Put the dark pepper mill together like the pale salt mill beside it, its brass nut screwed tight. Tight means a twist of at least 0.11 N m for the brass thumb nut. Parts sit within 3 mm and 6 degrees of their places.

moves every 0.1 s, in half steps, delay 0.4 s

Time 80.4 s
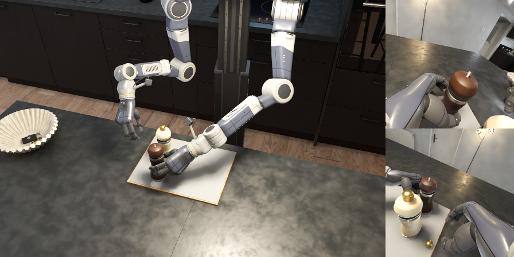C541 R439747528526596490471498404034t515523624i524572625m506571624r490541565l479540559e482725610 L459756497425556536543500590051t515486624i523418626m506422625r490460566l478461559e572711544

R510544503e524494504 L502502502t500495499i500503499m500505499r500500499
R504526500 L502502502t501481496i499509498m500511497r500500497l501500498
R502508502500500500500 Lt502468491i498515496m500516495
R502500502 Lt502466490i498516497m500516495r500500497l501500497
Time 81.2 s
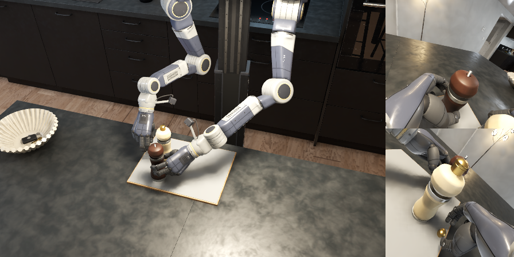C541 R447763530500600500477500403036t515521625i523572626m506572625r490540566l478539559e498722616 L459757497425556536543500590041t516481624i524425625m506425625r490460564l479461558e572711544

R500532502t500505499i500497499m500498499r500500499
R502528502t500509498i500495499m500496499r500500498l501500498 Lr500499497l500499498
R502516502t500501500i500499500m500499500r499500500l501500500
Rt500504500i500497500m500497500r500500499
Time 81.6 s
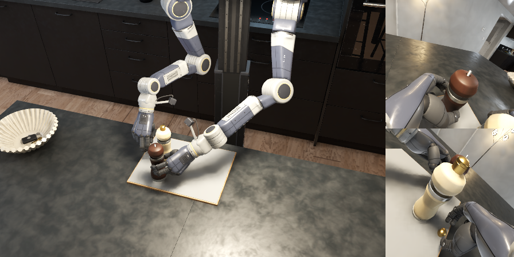C541 R447765530500600500477500403036t515521625i523572626m506572625r490540566l478539559e498722616 L459757497425556536543500590040t516480624i524425625m506425625r490460561l479461555e572711544

Rt500498501i500499501r500500501 Lr499499499l500499498
Rt500502500i500499500
Rt501507498i500496499m500496499r500501498l500500498
Rt501512497i499494498m500494498r500500497 Lr500499499l500499499
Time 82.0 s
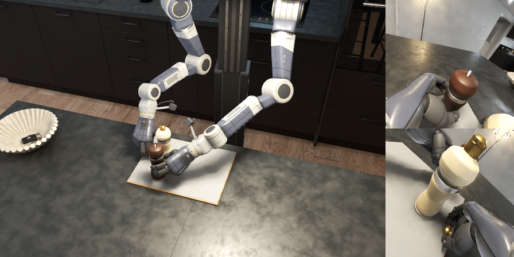C541 R447771530500600500477500403025t515528623i523568625m506569625r490540565l479539558e498722616 L459757497425556536543500590040t516480624i524425625m506425625r490459558l479460553e572711544

Rt501511497l500500497
Ri499496499r500500497l501500498
Ri500496499m500496499r500500497l501500498
R502494500l501500498
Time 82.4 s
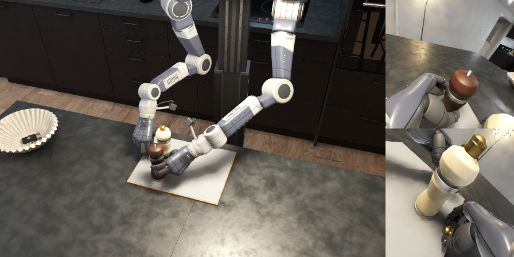C541 R447771530500600500477500403021t515530624i523566625m506566625r490540566l479539559e498722616 L459757497425556535543500590040t516480624i523425625m506425625r490459557l478459551e572711544

R500472500500496500500i500495499r500500497l500500498
R500448496500490500500t500507498l500500498
R496428480498482500500m499496499r500500497l500500498
R493414463500474500500r499501498l500501498
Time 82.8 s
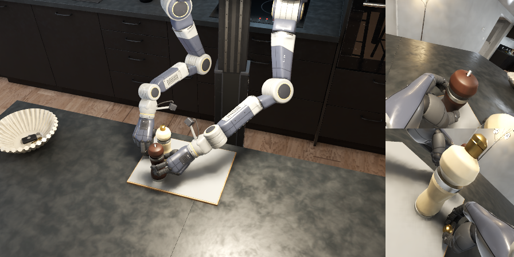C541 R447771530500600500477500403014t516534623i523563624m506563624r490540562l479540556e498722616 L459757497425556535543500590040t516480624i523425625m506425625r490458556l478458551e572711544

R490410453500470500500
R491410449500468500500
R495410447500466500500t501508498i499495499r500501499l500501499
R501412444500466500500e375476440
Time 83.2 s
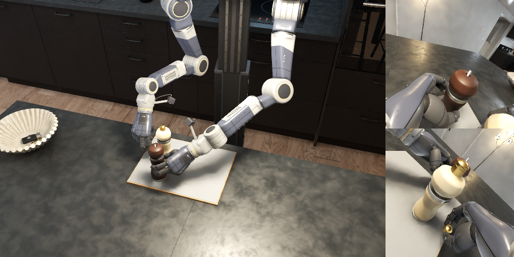C541 R446761528500600500484500401014t515534623i524563625m506563624r491540559l479540553e493723615 L459757497425556535543500590040t515480624i523425625m506425625r490458556l478458551e572711544

R518422441500466498500e389468437
R536434441500464498500m500496499r500501499e414464436
R554448441498466500500
R559464445498472500500
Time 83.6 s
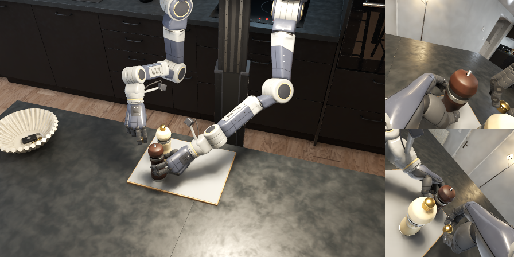C541 R444741517500600500509500400013t515534623i524563625m506562624r490541557l479541552e467724604 L459757497425556535543500590040t515480624i523425625m506425625r490458556l478458551e572711544

R546490462498480500500
R526510480498488500500
R513512495
hold
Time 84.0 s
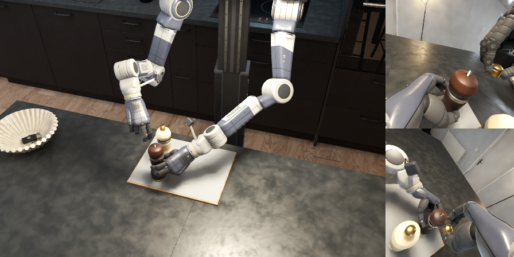C541 R451726503500600500535500406013t515535623i524563625m506562625r490542556l478541551e448716590 L459757497425556535543500590040t516480624i523425625m506425625r490458556l478458551e572711544

hold
Ri499494498r500501500
hold
R500504502
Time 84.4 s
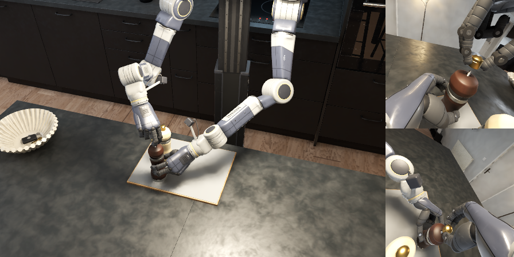C541 R458726497500600500545500411013t515534623i524562625m506562625r490542556l478541551e446714585 L459757497425556535543500590040t516480624i523425625m506425625r490458556l478458551e572711544

R500512502
R502512502
R502510502
R502510502
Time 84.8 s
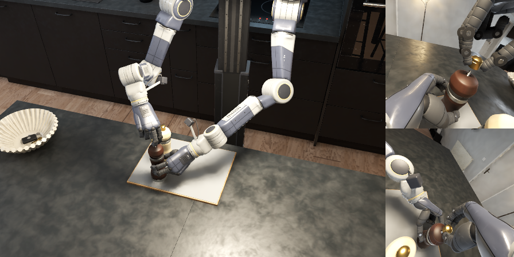C541 R458726497500600500545500410013t515534623i524562625m506562625r490543556l478541551e447715585 L459757497425556535543500590040t516480624i523425625m506425625r490458556l478458551e572711544

R502508500
R502504500
Rt501507498i499495499m501497499
R502500502t501509498
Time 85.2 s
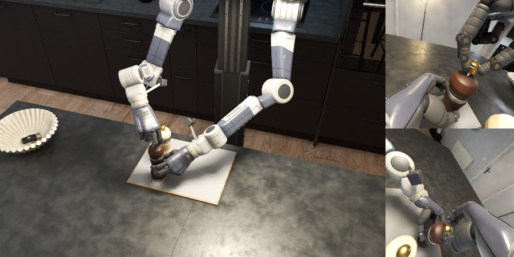C541 R457729497500600499545499410013t515534623i524562625m506562625r490543556l478541551e448715586 L459757497425556535543500590040t516480624i523425625m506425625r490458556l478458551e572711544

hold
R502500502502506500500
R502502502502544500500i499494498
R504502502500584500500
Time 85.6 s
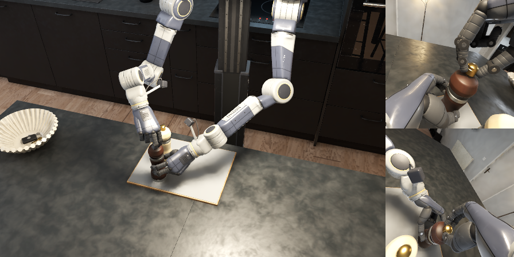C541 R457730497500600499545499410013t516534623i524562625m506561624r490543556l478541551e448716587 L459757497425556535543500590040t516480624i523425625m506425625r490458556l478458551e572711544

R506500503500602500500
R504500500500606502500
R504500500500606502500e519498474
R504500500500606500500
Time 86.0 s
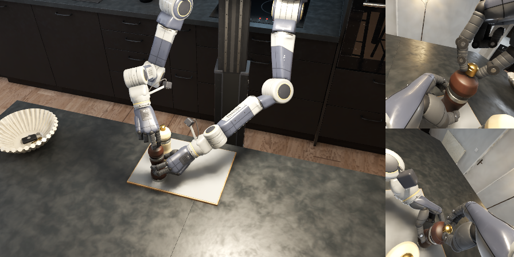C541 R457730497500600500523500403013t516534624i524562625m507562624r490543556l478541551e450717588 L459757497425556535543500590040t516480624i523425625m506425625r490458556l478458551e572711544

R502500498500606500500
R502500498500600502500
R502498500500576502500
R502498500500550502500t503510497i499496499
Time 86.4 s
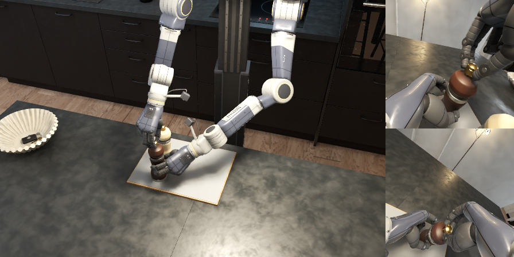C541 R458730498501600500446501416013t515534624i524562625m507562624r490543556l478541551e458719587 L459757497425556535543500590040t515480624i523425625m506425625r490458556l478458551e572711544

R502500500500536500500
R500498500500534500500
R500498500500534500500e525490472
R500498500500532500500t502508498i499496499e556498479
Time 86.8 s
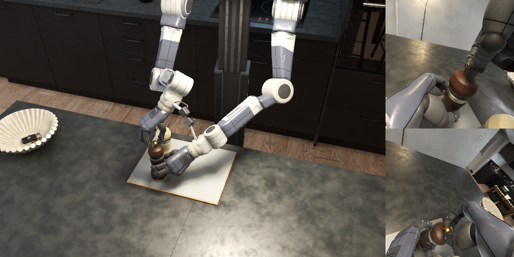C541 R458730497500600500406500465013t515534624i524561625m507562624r490543556l478541551e461715574 L459757497425556536543500590040t515480624i523425625m506425625r490458556l478458551e572711544

R502500502t501503499i500498499m500499499e551502491
R504500502500496500500t500499500i500501500m500501500
R500500502500456500500t500498500i500502500m500502500
R498500502500418500500t500497500i500503500m500504500
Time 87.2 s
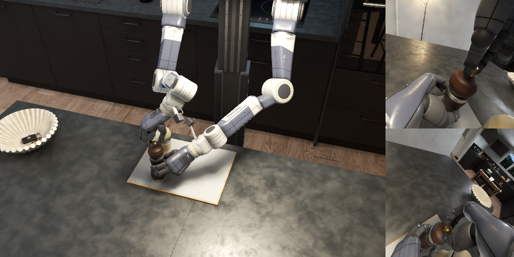C541 R458730497500600499400500491013t515534624i524562625m507562625r490543556l478541551e465713568 L459757496425556535543500590040t516480624i523425625m506425625r490458556l478458551e572711544

R498498504500400500500t500497500i500503500
R500498504500396500500i500502500
R500498502500396500500
R502498502498398500500t500498500r500499502l500499501
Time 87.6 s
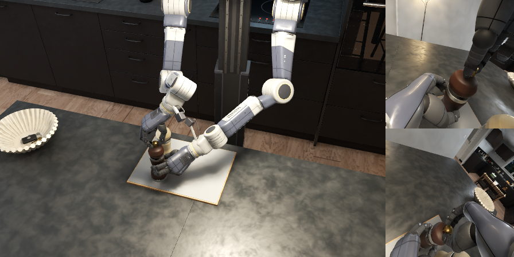C541 R458730497500600500404500473017t515532624i524563625m507564625r490543556l478541551e470715570 L459757497425556536543500590040t516480624i523425625m506425625r490458556l478458551e572711544

R500498502498398500500i500501500r500497503l501497503
R500498502498396500500t500498500m500501500r500498506l500498505
R500498502500396500500m500501501r500500504l500500504
R500498502500398498500i500501501r500500503l500500503
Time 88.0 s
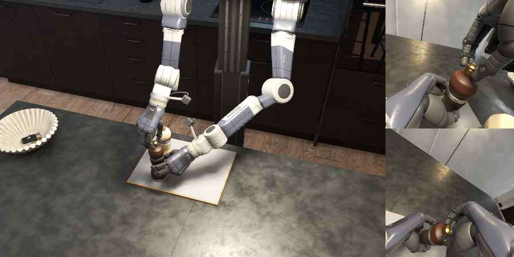C541 R458730497500600501452501412022t515529624i524565625m507566624r490543556l478541551e467721584 L459757497425556535543500590040t515480624i523425625m506425625r490458556l478458551e572711544

R502498502500398498500r500500502
R502498502500396498500t500499500l500500502
R502498500500396498500r500500502l500500502
R500498500500398498500r500500502
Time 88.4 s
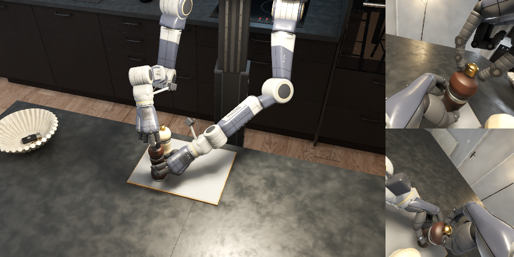C541 R458730497499600501528501404025t515527624i524566625m507567625r490541562l478540556e462720586 L459757497425556535543500590040t515480624i523425625m506425625r490458556l478458551e572711544

R500498502500398498500
R502498502500398500500t500502501i500498500m500498500r500500502l501500501
R502496502500404500500t500503500i500497499m500498499
R502496502500414500500t500501500i500498499m500499500e484430440
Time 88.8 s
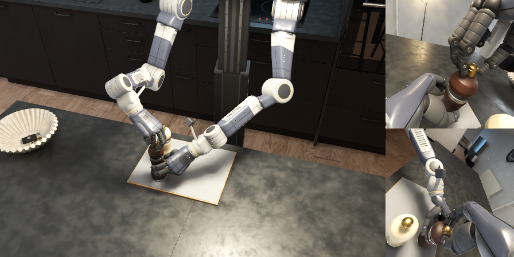C541 R458730497500600500588500452026t515527624i524567626m507567625r490540564l478539558e451712575 L459757497425556535543500590040t515480624i523425625m506425625r490458556l478458551e572711544

R502498500500436500500t500505500i500494500m500495500e482440458
Ri500496500
R502498504500498500500i500496500m500495500
R502498504t500505500i500501500m500499500
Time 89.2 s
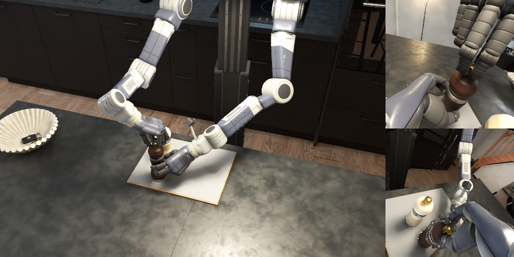C541 R458730497500600500597500525022t515528624i524565625m507565625r490540566l479539559e444698560 L459757497425556535543500590040t516480624i523425625m506425625r490458556l478458551e572711544

Rt500504498i499497499m500498499
R502498502500502500500t501509497i499495499m499496498r500500497l500500498
R502498502t501510496i499493498m499494497
R502498502500520500500l501500497
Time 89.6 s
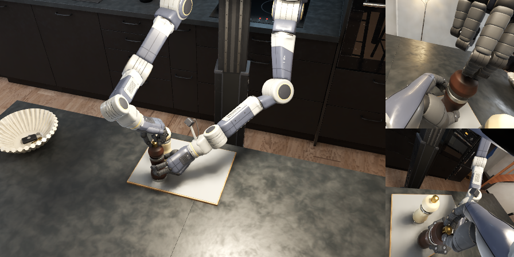C541 R458730497500600500590500544016t515531625i524562625m507562626r490540566l479539559e442691555 L459757497425556535543500590040t515480624i523425625m506425625r490458556l478458551e572711544

R502500502500562500500t501511497r500500497l501500497
R502500502500592502500
R502500504498600500500t502512497r499500497l500500498
R502500502498602500500i499494498m500494498r499500497l500500498
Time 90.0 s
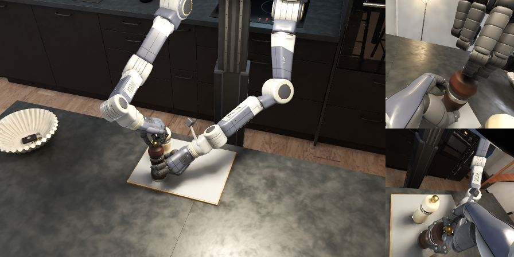C541 R458730497500600500591500541014t515532624i524561625m506561625r491540564l479539558e442691556 L459757497425556535543500590040t516480624i523425625m506425625r490458556l478458551e572711544

R504500502500604500500l500500498e530558569
R504500500500602500500r500501497l500501498
R504500500500602500500
R502500502500602500500
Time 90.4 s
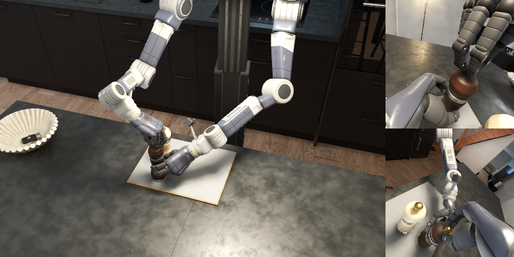C541 R457730497500600500597500474013t514533624i524560625m506562625r490540561l479539555e443704568 L459757497425556535543500590040t515480624i523425625m506425625r490458556l478458551e572711544

R502500502500602500500r500501498l500501499
R502500500500602500500
R502500500500602502500
R502500500500604502500r500502499l500501499
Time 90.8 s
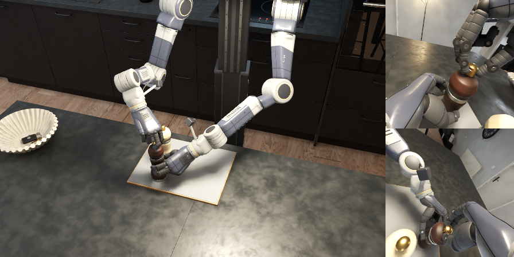C541 R458730497500600500549500413013t515533624i524560625m506561625r490541558l479540553e451716582 L459757497425556535543500590040t515480624i523425625m506425625r490458556l478458551e572711544

R502500500500604500500
R500500500500602500500
R500500500502602500500
R500498502502594500500
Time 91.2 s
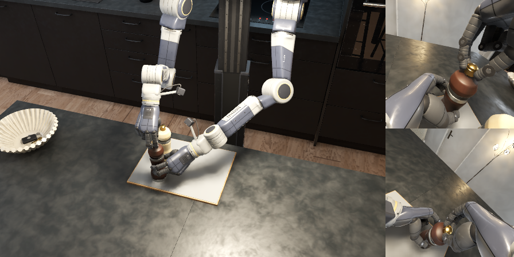C541 R458730497500600500473500404013t515532624i524560625m506561625r490542556l478541552e462721588 L459757497425556535543500590040t515480624i523425625m506425625r490458556l478458551e572711544

R500498502502576502500e506474440
R502498502502560502500
R500498502500554500500e522480456
R500498502500538500500t501506498i499498499m500497499e531488471
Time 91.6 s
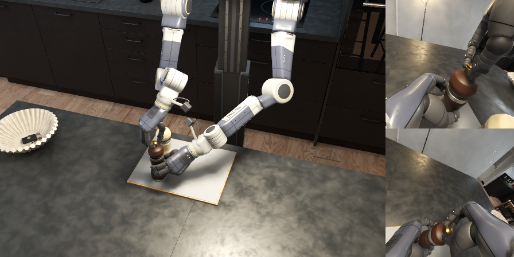C541 R458730497501600499414500450013t515532624i524560625m506561625r490543556l478542551e465719579 L459757497425556535543500590040t515480624i523425625m506425625r490458556l478458551e572711544

R502498502500510500500t500499500i500501500m500501500
R502498502500470500500t500498500i500502500m500502500
R500498502502428500500t500497500i500503500m500503500 Lt501467489r500499500
R500500504500404500500t500496500i500503500m500504500
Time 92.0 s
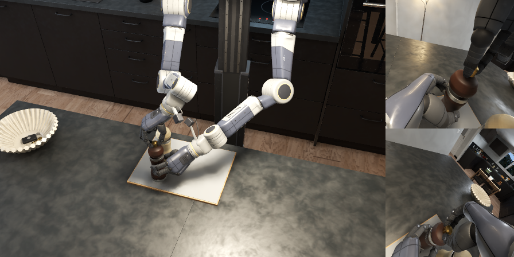C541 R458730497500600499400500493013t515532624i524560625m506561625r490543556l478542551e469714568 L459757497425556535543500590040t515480624i523425625m506425625r490458556l478458551e572711544

R500500504500396500500i500504500
R502500502500396500500r500498502l500499502
R502500502500398500500i500502500m500501500r500499504l500499503
R502498502498398500500i500502500m500501500r500498507l501498506
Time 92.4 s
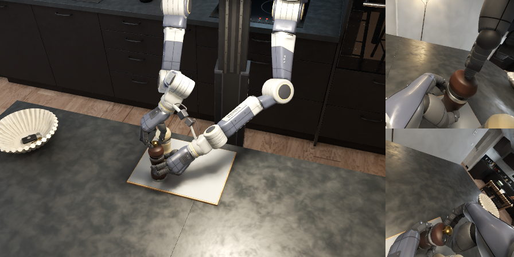C541 R458730497500600500408500460019t514529624i524563625m506564625r490543556l478542551e469716572 L459757497425556536543500590040t515480624i523425625m506425625r490458556l478458551e572711544

R502498502498396498500l500499504
R500500502500396498500
R500498500500398500500r500500502l500500502
R500498500500398498500r500500502
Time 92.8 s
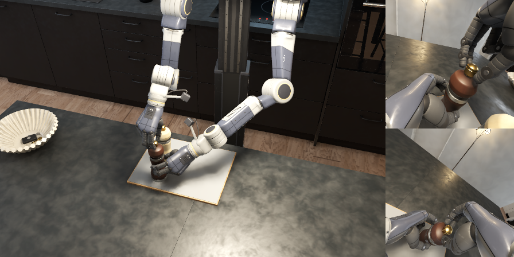C541 R458730497500600501464501407024t514527624i524566625m506566625r490542558l478541553e466721586 L459757497425556535543500590040t515480624i523425625m506425625r490457556l478458551e572711544

R500498502500396498500
R500498502500396498500r500500502l501500501
R502498502500396498500
R502498502500398498500r500499501
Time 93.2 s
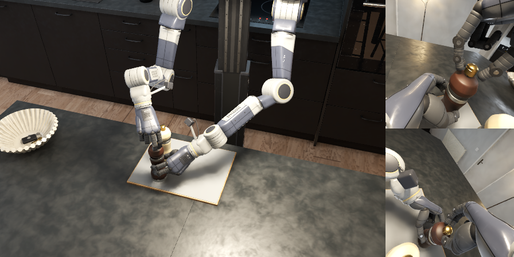C541 R458730497499600501541501409025t514527624i524567625m506567625r490541563l478540557e460719584 L459757497425556535543500590040t515480624i523425625m506425625r490457556l478458551e572711544

R502496502500398498500t501501500m500499500l500499501
R502496500500404500500t501502500
R502498500500412500500t501507499i499498500m500497499r500500499l500499500
R502498502500426500500t500504500i500496500m500495500r500500501l500500501e485434450
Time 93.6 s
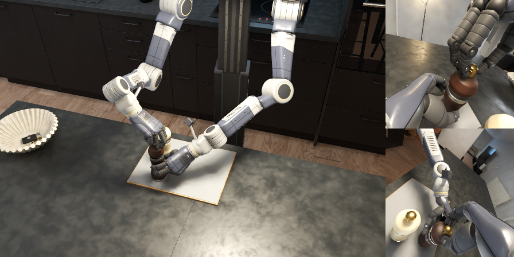C541 R458730497500600500594500465026t514527624i524567625m506567625r490541565l479540558e448710573 L459757497425556535543500590040t515480624i523425625m506425625r490457556l478458551e572711544

R502498502500462500500t500504500
R500498502500494500500t500498500i500496500m500496500r500500501
Ri500496500m501500500
Ri500496500m500501500
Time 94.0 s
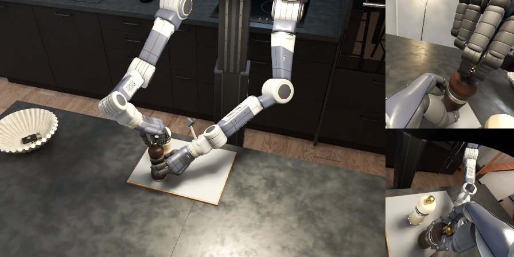C541 R458730497500600500594500535021t515530624i524567625m506565625r490540565l479539559e444696558 L459757497425556536543500590040t515480624i523425625m506425625r490457556l478458551e572711544

Ri500496500
Rt500502500i499500500m500498500
Rt500507499i499498499m500496499r500500498l500500498
Rt501511497i499496498m500494497r500500497l501500497
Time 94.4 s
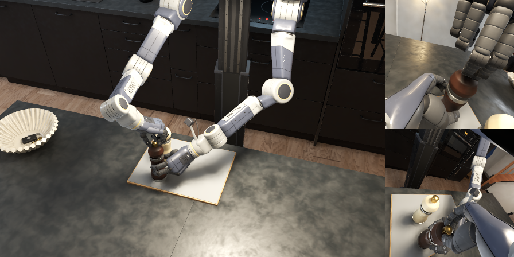C541 R458730497500600500590500543018t515529624i524561625m507563625r490540566l478539560e442691555 L459757497425556535543500590040t515480624i523425625m506425625r490457556l478458551e572711544

Rt501510497
R502500502500528500500i499495499m500494498r500500497l501501497
R502500502500570500500r500500497
R502498504498594500500i499495499l500500498e498564568
R502500504498602502500t500509497r500500497l500500498
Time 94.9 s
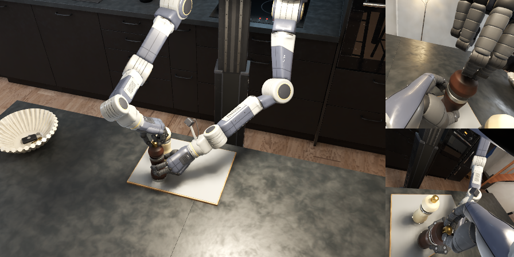C541 R458730497500600500590500543014t515532624i524561625m506561625r490540564l479539558e442691555 L459757497425556535543500590040t515480624i523425625m506425625r490457556l478458551e572711544

R502500502500604500500t501510497i499495498m499494498l500500498
R502500500500604500500r500500497l500501498
R502500500500602500500r500501497l500501498
R502500502500602500500
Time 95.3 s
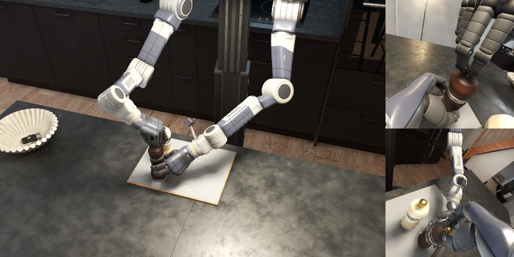C541 R458730497500600500600500490013t515532623i524560625m507561625r491540561l479540555e441700565 L459757497425556536543500590040t515480624i523425625m506424625r490457556l478458551e572711544

R502500502500602500500
R502500502500602500500m500495498r499501499l500501499
R502500500500602500500
R502500500502602502500
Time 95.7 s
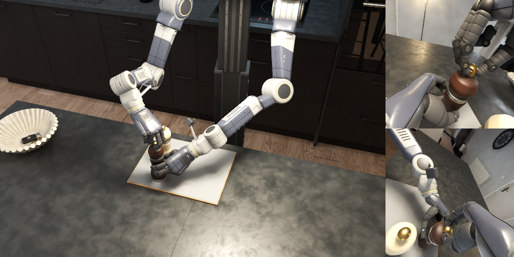C541 R458730497500600500562500422013t516533623i524560625m506560625r491540558l479541553e450714580 L459757497425556535543500590040t515480624i523425625m506424625r490457556l478458551e572711544

R502500502502602502500t500510497r500502499l500500499
R500500502500604500500
R500500500500604500500e503484448
R500498500500604502500
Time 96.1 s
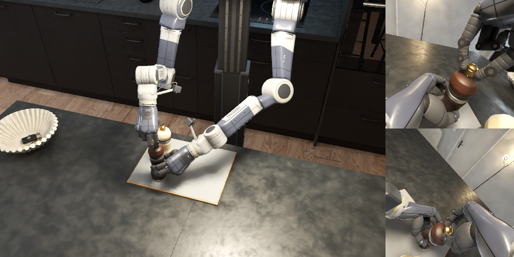C541 R458730497501600500489500401013t516532623i523560625m506560625r490541557l478542552e461721588 L459757497425556536543500590040t515480624i523425625m506424625r490457556l478458551e572711544

R500498502500592502500 Lt503467489
R500498502500574500500
R500498502500564500500
R500498502500552500500t500507498i499497499m500497499e528482458
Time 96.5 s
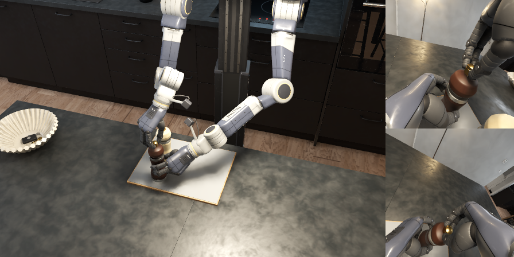C541 R458731497501600500422500438013t515532623i523560625m506560625r490543556l478542551e464719582 L459757497425556536543500590040t515480624i523425625m506424625r490457556l478458551e572711544

R502498502t500502500i500499500m500499500
R502498502500488500500t500499500i500501500m500501500
R500498502500444500500t500498500i500502500m500502500
R500500502502410500500t500497500i500504500m500504500
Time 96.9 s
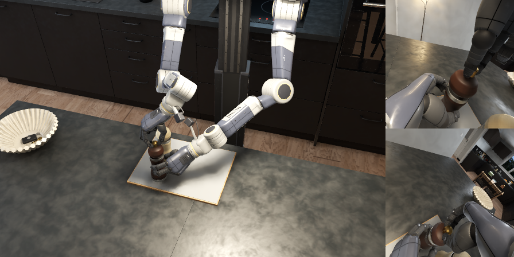C541 R458730497500600500401500490013t515532623i523560625m506560625r490543556l478542551e468714570 L459757497425556536543500590040t515480624i523425625m506425625r490457556l478458551e572711544

R502500504500398500500m500503500
R502498504500396500500t500498500
R502498502500396500500t500499500i500502500m500503500r500499502l500499501
R502500500498398500500i500502500r500498504l500499504
